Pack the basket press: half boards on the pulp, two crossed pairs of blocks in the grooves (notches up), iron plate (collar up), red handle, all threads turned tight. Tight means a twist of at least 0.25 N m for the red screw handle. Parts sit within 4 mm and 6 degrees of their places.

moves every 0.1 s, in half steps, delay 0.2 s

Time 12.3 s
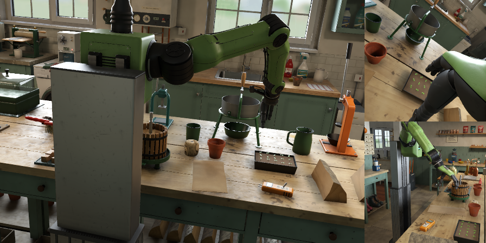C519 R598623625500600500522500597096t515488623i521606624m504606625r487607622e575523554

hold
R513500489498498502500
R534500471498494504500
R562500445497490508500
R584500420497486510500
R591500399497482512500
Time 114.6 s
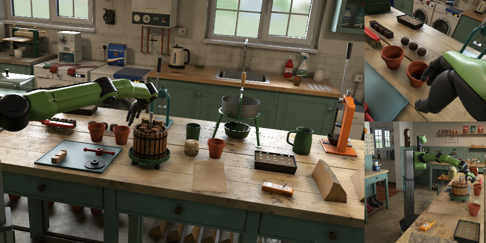C519 R445653675467594491479502598040t515519624i524575626m506574626r490540566e430594596

R375538459500440506500
R374536455502440506500
R376534451506440506500
R378532447508442505500
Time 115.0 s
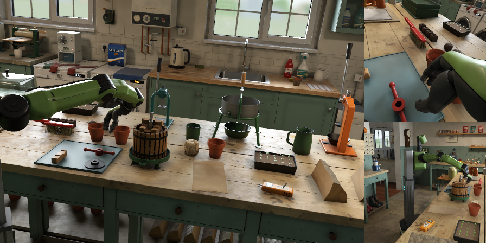C519 R420661667471592474440503580040t515519624i524575626m506574626r490540566e428591598

R378532443510444503500
R381530438512446503500
R394526442514450501500
R408522447516456501500
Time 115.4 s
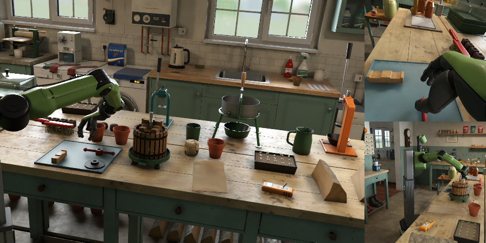C519 R397668657479593469415498553040t515519624i524575626m506574626r490540566e424587601

R433518459514468501500
R456512469510480499500
R479506483504490500500
R494502494
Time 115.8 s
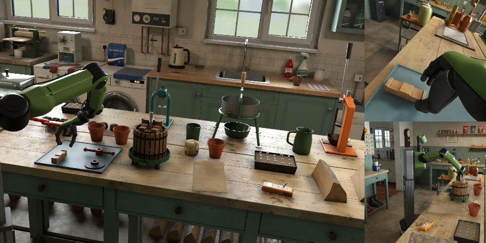C519 R375674645490596474402494518040t515519624i524575626m506574626r490540566e419582604

hold
hold
hold
hold
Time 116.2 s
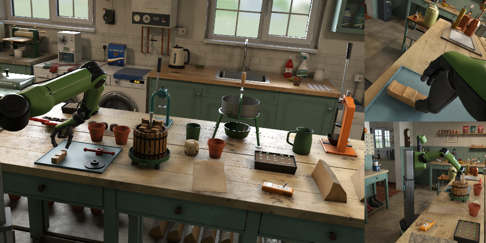C519 R373675643491597476401494513040t515519624i524575626m506574626r490540566e418581605

R500518498506502498500
R500536498510504493500
R500540498509506491500
R498534498510504493500
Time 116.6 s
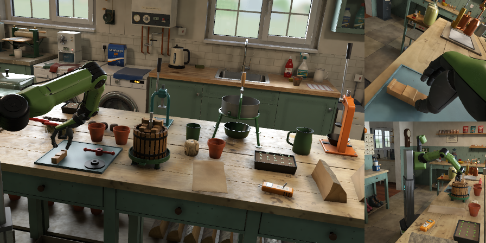C519 R373677643492597478401495514040t515519624i524575626m506574626r490540566e418582605

R498528498508504493500
R500522498506504494500
R500512500504502496500
hold
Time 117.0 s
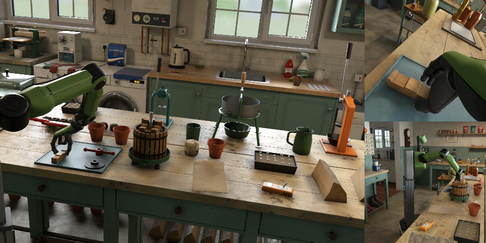C519 R373684643496599483402499517040t515519624i524575626m506574626r490540566e418583605

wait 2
Rt500506500i500491500m500491500
Ri500489500m500489500
Rt500506500i500494500m500494500
Rt500505500i500496500m500496500
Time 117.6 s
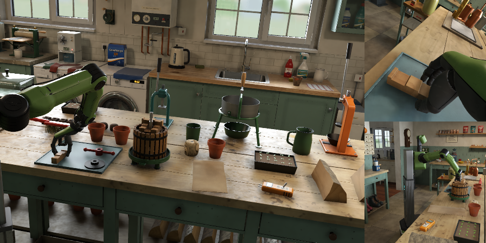C519 R373685643497599485402500518040t515519624i524574626m506574626r490540566e418584606

Rt500504500
Rt500501500
Rt501512497i499493498m500493497r500500498
Rt502523492i498488496m500489495r500500497
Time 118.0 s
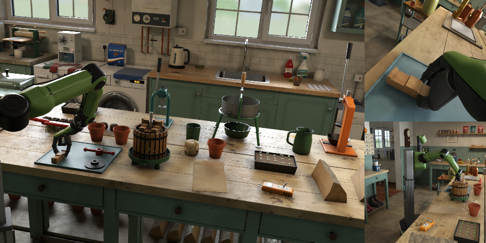C519 R373685643497599485402500518024t515526625i524565626m506564626r490540566e418584606

hold
Rt502520494r500500497
Rt502517495i499490497m499490496r500500497
Rt502516496m499491497
Rt502515496i499492498m499492497r500500497
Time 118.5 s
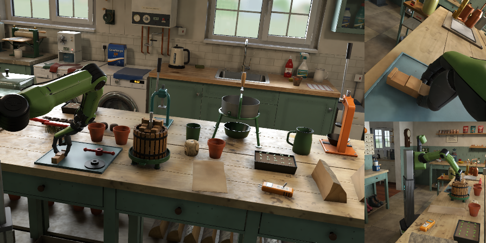C519 R373685643497599485402500518021t515528624i524563625m507563625r490541562e418584606

Rt501514497
Rt501513497i499493498m500494498r500501497
R500496500t501511497i499494498
R500486500t501510498i499495499m500495499r500501498e500486500
R500472498t501509498r500501498e500472500
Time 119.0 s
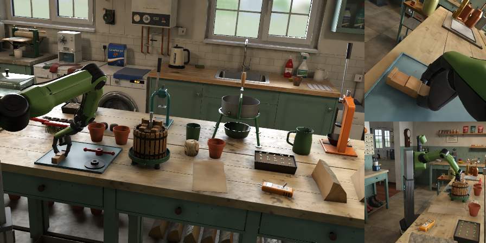C519 R373685643497599485402500518021t515527624i524563626m506563625r490541559e418584606

R500456498r500501499e500458500
R500444498t501508498i499496499m500496498e500452500
R500438498t501507499r500500501e500450498
R500444498t501506499i500497499m500497499r500500502e500452500
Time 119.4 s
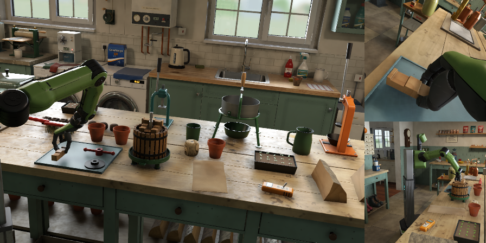C519 R373679643497599485402500518022t515526624i524563626m506563626r490542556e418578606

R500448498e500454500
R502452496r500499502e500454500
R502452496e500454500
R502452496e500454500
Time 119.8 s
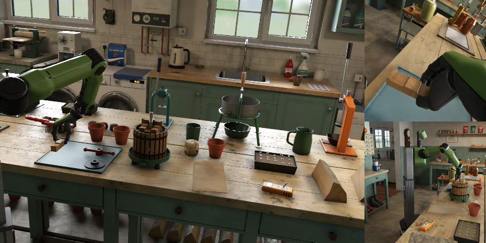C519 R373668643497599484402499517023t515526625i524563626m507563626r490542558e418568606

R502456498e500454500
R500466498e500460500
R500482498e500478500
hold
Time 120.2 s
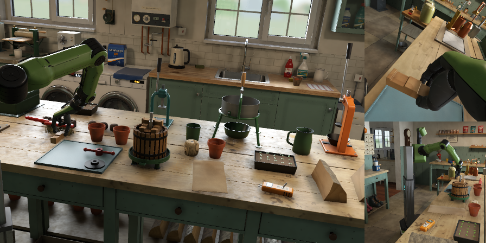C519 R373658643497599484402500518023t515526625i524563626m507563626r490541559e418558606

hold
hold
hold
hold
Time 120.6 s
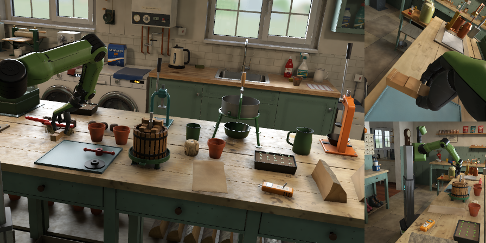C519 R373656643497599485402500518023t515526625i524563626m507563626r490541559e418555606

B500500494
B500500480
B500500463
R504500498 B500500448
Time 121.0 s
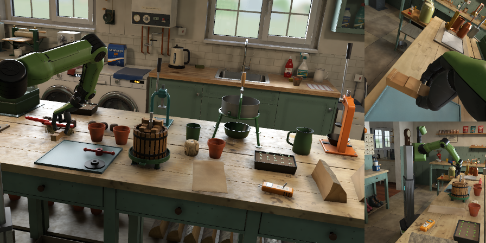C519 R374656643497599485402500519023t515526625i524563626m507563626r490541559e418555605

B500500437
B500500429
B500500427
R500500500 B500500429
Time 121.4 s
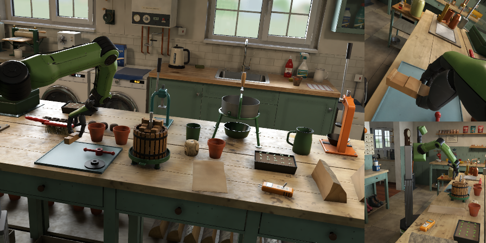C519 R395657635495599485406500534023t515526625i524563626m507563626r490541559e431555594

B500500435
B500500445
R498498500 B500500458
B500500475
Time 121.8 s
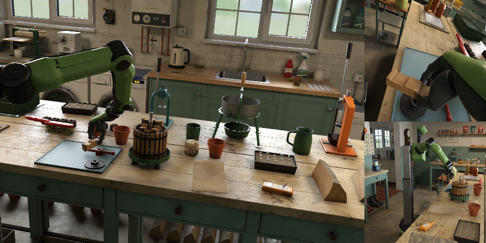C519 R420657621492599487414500552023t515526625i524563626m507563626r490541559e447555572

R496498502 B500500490
R494498502
hold
hold
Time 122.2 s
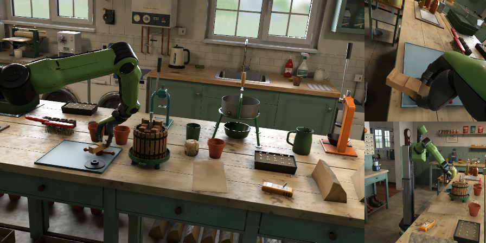C519 R427656615491599487418500557023t515526625i524563626m507563626r490541559e453555563

hold
hold
R500504500
R498510500e500510500
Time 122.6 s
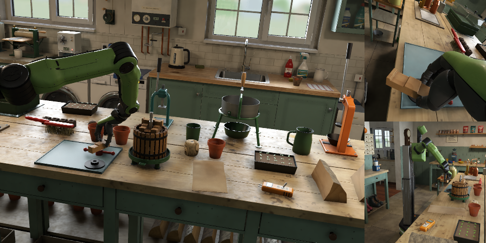C519 R427656615491599487418500557023t515526625i524563626m507563626r490541559e452555563

R498512500e500514500
hold
hold
R500498500
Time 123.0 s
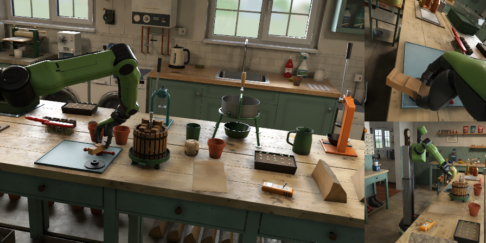C519 R427658615491599487418500557023t515526625i524563626m507563626r490541559e452557563

hold
hold
R523488508494512504500
R551472518489524509500
R584456528481540511500
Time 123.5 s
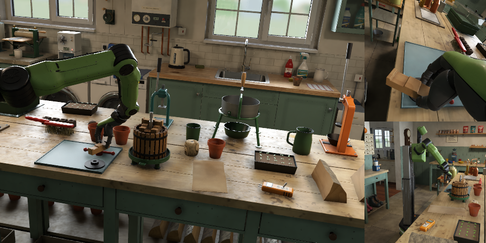C519 R427658616491599487418500557023t515526625i524563626m507563626r490541559e452557563

R606444530477552514500
R616438530477560514500
R616436526479562510500
R608444526480562505500
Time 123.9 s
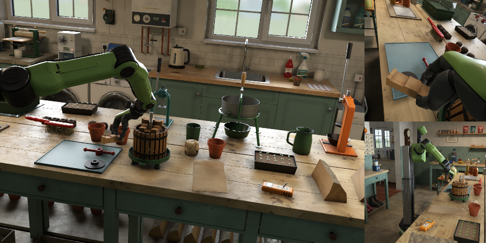C519 R445648621477595479440503580023t515526625i524563626m507563626r490541559e454558561

R600452527484562501500
R588462530488558497500
R577472535490556495500
R557486542493548488500
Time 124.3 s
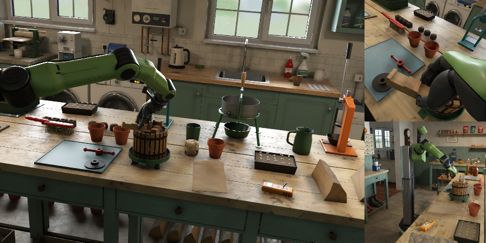C519 R467637626464591480480513597023t515526625i524563626m507563626r490541559e455559559

R540498547499536484500
R524510548503524480500
R511516545505516480500
R504522534503510482500
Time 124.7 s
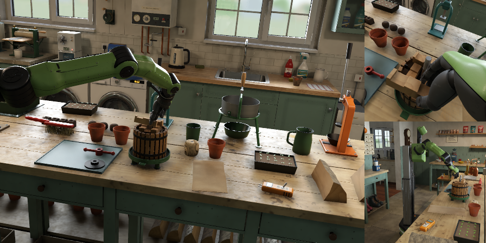C519 R478634635466593488512516598023t515526625i524563626m507563626r490541559e453559563

R504520524501506486500
R501514512
hold
R500500500502500500500
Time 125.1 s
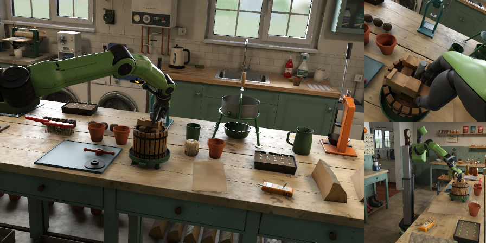C519 R480639642477597492520513597023t515526625i524563626m507563626r490541559e450559568

hold
hold
R502502502526502494500
R500504502545504489500
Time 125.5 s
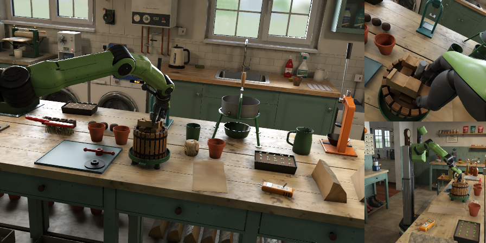C519 R480639642477597492520512597023t515526625i524563626m507563626r490541559e450559568

R498504498537502489500
R498504496516500493500
R496506502
hold
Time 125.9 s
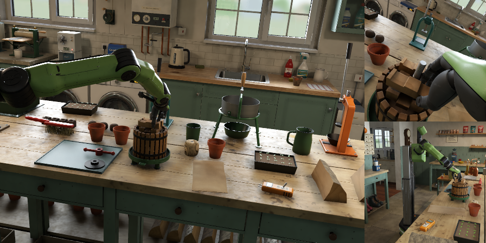C519 R480640643484598515522489597023t515526625i524563626m507563626r490541559e456559557

R498502500
R501502492498500502500
R502502494494500502500
R500502502490502501500
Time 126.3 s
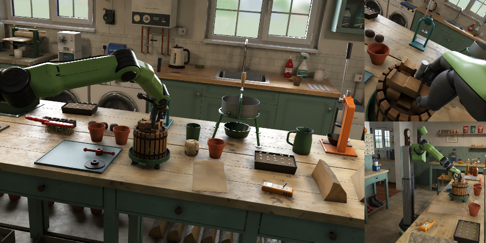C519 R480641643484598514522489597023t515526625i524563626m507563626r490541559e456560556

R496504506488500501500
R496504506490500501500
R498502502494500500500
R502498500
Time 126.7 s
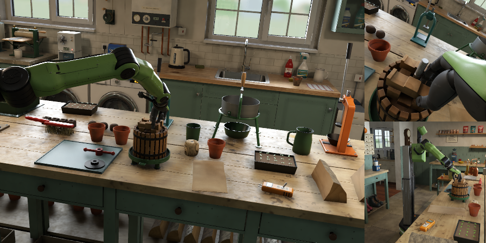C519 R479642643483598508522496597023t515526625i524563626m507563626r490541559e455559560

hold
hold
R498500500t500505499i500499500m500498499r500500501
Rt500502500m500499500
Rt500499500i500501500m500501500r500500499
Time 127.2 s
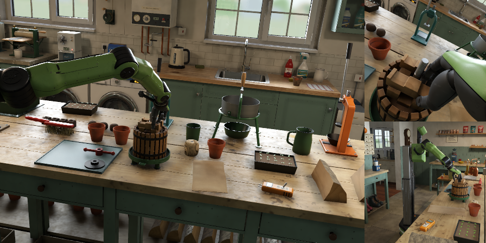C519 R480642643483598506522498597023t515526625i524563626m507563626r490541559e454559562

Rt500498500i500502500m500502500r500500499
Rt500497500i500504500m500504500
Rt500496500i500505500m500505500
Ri500506500m500507500r500499503
